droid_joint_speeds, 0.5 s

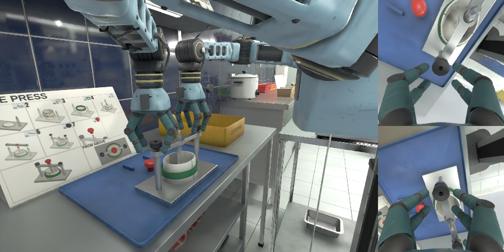R joints 97 15 -94 99 -83 86 103, 404 22 151, 0 0 -100, -94 33 1, 43, tips 19 -30 131, 19 30 131, -19 29 131, -19 -29 131. L joints 115 57 -114 122 -81 80 -95, 403 205 149, 0 0 -100, -91 -41 0, 43, tips 19 29 131, 19 -30 131, -19 -29 131, -19 29 131. Torso joints 687. Base. Camera 102 542 310, 50 -83 -25, -86 -51 -2

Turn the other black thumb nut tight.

[-0.05, 0.08, 0.06, 0.18, -0.06, 0.06, -2.12, 0.61, 0.000, 0.000, 0.000, 0.000, 0.000, 0.000, 0.000, 0.000, 0.000, 0.000, 0.000, 0.000, 0.08, -0.13, -0.07, 0.03, 0.05, -0.08, 2.32, 0.62, 0.000, 0.000, 0.000, 0.000, 0.000, 0.000, 0.000, 0.000, 0.000, 0.000, 0.000, 0.000, 0.000, 0.000, 0.000, 0.000]
